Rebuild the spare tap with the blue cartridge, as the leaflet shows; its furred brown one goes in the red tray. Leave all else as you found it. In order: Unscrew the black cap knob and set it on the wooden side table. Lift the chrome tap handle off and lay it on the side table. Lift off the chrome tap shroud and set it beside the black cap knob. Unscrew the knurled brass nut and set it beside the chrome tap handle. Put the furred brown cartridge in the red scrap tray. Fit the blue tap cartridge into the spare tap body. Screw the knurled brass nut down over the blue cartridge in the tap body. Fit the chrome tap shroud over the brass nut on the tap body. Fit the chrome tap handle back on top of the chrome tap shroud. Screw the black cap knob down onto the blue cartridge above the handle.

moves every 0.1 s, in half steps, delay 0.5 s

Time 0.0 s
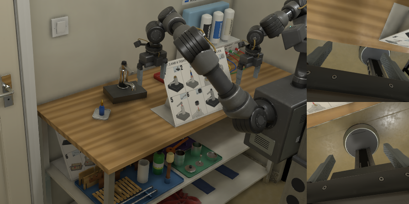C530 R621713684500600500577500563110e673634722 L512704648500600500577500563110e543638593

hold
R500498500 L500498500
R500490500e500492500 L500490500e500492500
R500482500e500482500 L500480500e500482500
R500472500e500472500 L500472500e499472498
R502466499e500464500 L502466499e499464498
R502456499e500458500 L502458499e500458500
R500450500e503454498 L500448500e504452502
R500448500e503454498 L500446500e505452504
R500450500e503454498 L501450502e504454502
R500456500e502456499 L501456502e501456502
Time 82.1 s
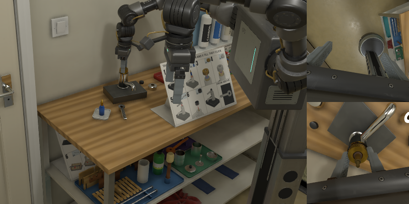C530 R479736735500600500506500400040e533638741 L523634498500600500487500599110e585568495

R500492500500388500500
R500492500500388500500
R500492500500394500500
R500494500500430500500
hold
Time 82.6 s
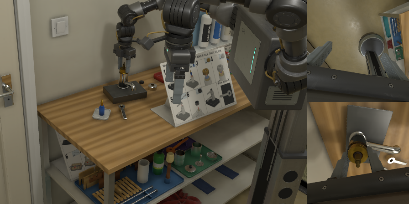C530 R479736735500600500588500452040e533638741 L523634498500600500487500599110e585568495

hold
hold
R501476501
R501448501
R501428499
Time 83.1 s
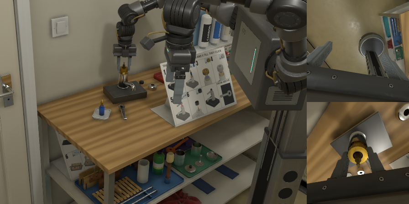C530 R479735735500600500598500520040e532635741 L523634498500600500487500599110e585568495

R503424497
R499432493
R498446486
R495472460
R497496433
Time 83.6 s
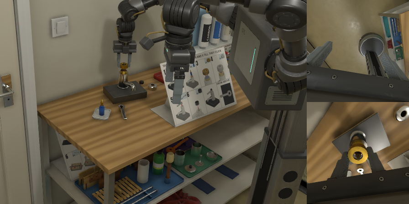C530 R479726736500600500598500520040e534630742 L523634498500600500487500599110e585568495

R502516410
R508528398
R517536396
R521538397
R526538400
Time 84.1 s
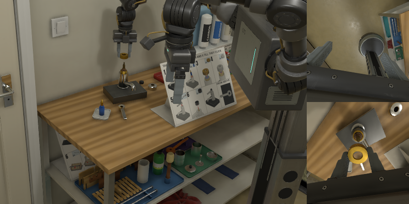C530 R478716728500600500598500519040e534624741 L523634498500600500487500599110e585568495

R532542403
R538546403
R540546406
R543550409
R546552415
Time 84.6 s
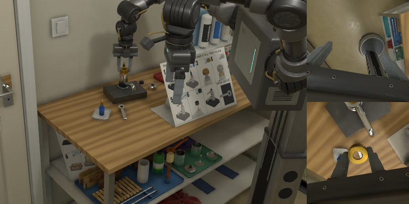C530 R482724701500600500598500519040e527628733 L523634498500600500487500599110e585568495

R550558419
R551566429
R544576444
R536584460
R523580478e495556472
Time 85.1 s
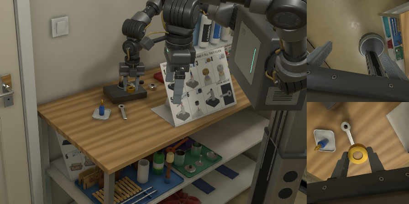C530 R493737677500600500598500519040e520637722 L523634498500600500487500599110e585568495

R512570492e498544477
R503554500
R500544500
R500530500
R501522501
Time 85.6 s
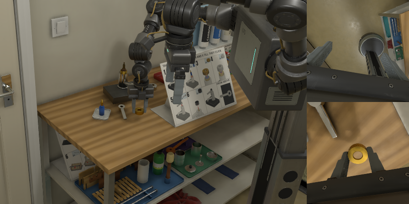C530 R503759664500600500598500519040e516652712 L523634498500600500487500599110e585568495

R500510500
hold
hold
hold
R500502500500500500520
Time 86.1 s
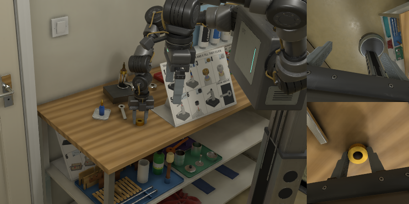C530 R503768664500600500598500519040e516659709 L523634498500600500487500599110e585568495

hold
hold
hold
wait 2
R500486500
R500462500
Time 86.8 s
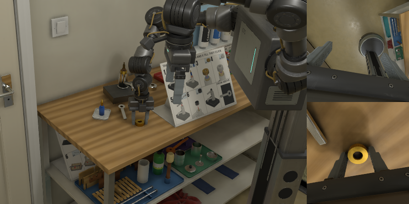C530 R503768664500600500598500519060e516659709 L523634498500600500487500599110e585568495

R494438503500502500474
R490420510500504500500
R477416525500508500500
R462420544500512500500
R452426563501514499500
R450436575501512499500
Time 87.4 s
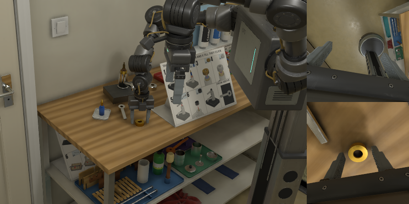C530 R503763664500600500598500519060e516654711 L523634498500600500487500599110e585568495

R451442582500512500500
R454446585500514500500
R457448591500514500500
R461452592500512500500e527466540
R467454598500512500500e529468539
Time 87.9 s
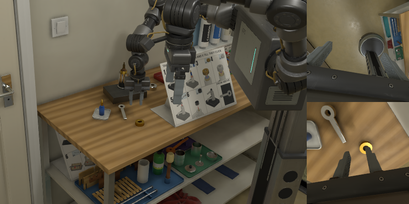C530 R494743674500600500599500510034e519640722 L523634498500600500487500599110e585568495

R469456598501514501500
R475458598503514500500
R481460601501514499500
R486466602500512500500
R492472599500512500500
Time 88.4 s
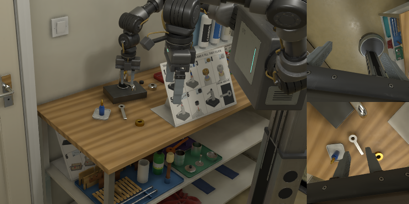C530 R483729698500600499600500499034e527632733 L523634498500600500487500599110e585568495

R499486586500510500500
R504504565501508501500
R505514537503506500500
R502510517
hold
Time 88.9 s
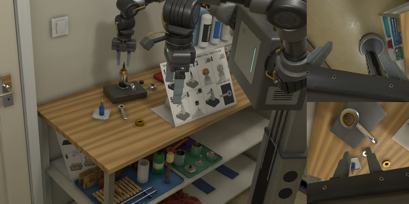C530 R478719724500600500599500487034e533628741 L523634498500600500487500599110e585568495

hold
hold
R501516499
R500532500
R500536500
